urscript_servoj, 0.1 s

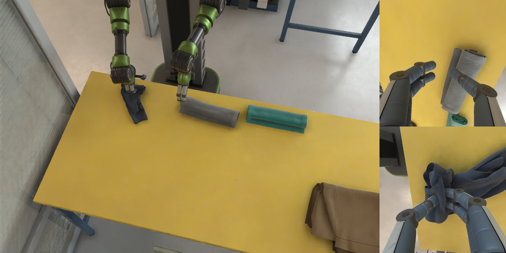R joints -16 12 59 6 -114 8, 408 -117 847, -6 -2 -100, 99 14 -7, 4, tips 0 -12 146, 12 10 147, -12 8 147. L joints -9 -2 95 3 -111 10, 466 161 942, 37 0 -93, -93 0 -37, 26, tips 0 22 146, 12 -20 147, -12 -21 147. Torso joints 829. Base. Camera 1323 444 2328, -45 -14 -88, -24 97 -3
servoj([-0.2789, 0.2098, 1.0324, 0.0994, -1.9983, 0.1470]) # right
rq_move(248) # right
set_thumb([0.000, -0.012, 0.146]) # right
set_index([0.012, 0.010, 0.147]) # right
set_middle([-0.012, 0.008, 0.147]) # right
servoj([-0.1639, -0.0285, 1.6561, 0.0507, -1.9370, 0.1734]) # left
rq_move(203) # left
set_thumb([0.000, 0.022, 0.146]) # left
set_index([0.012, -0.020, 0.147]) # left
set_middle([-0.012, -0.021, 0.147]) # left
set_torso([0.829])
set_base([0.000, 0.000, 0.0000])

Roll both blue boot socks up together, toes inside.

servoj([-0.2798, 0.2115, 1.0295, 0.0988, -1.9978, 0.1478]) # right
rq_move(255) # right
set_thumb([0.000, 0.005, 0.138]) # right
set_index([0.012, -0.004, 0.141]) # right
set_middle([-0.012, -0.006, 0.141]) # right
set_index([0.012, -0.021, 0.147]) # left
